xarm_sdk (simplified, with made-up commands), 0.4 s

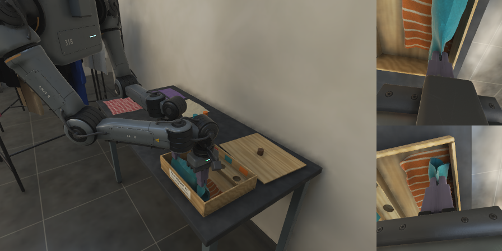R 547 -154 856, 0 0 -100, -71 -71 0, 3. L 422 -26 856, 0 0 -100, -70 -71 0, 3. Base. Camera 623 -745 1402, -18 86 -48, 98 21 1
right.set_servo_cartesian([547.2, -153.6, 855.6, -179.9, -0.2, -44.9])
right.set_gripper_position(23)
left.set_servo_cartesian([422.1, -25.6, 855.9, -179.8, 0.0, -44.7])
left.set_gripper_position(27)
base.move(0.0, 0.0, 0.0)

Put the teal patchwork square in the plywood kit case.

right.set_servo_cartesian([551.4, -148.1, 843.1, -180.0, -0.2, -44.4])
right.set_gripper_position(0)
left.set_servo_cartesian([422.6, -22.0, 842.1, -179.9, 0.0, -44.7])
left.set_gripper_position(50)
base.move(-0.1, 0.1, 0.0)
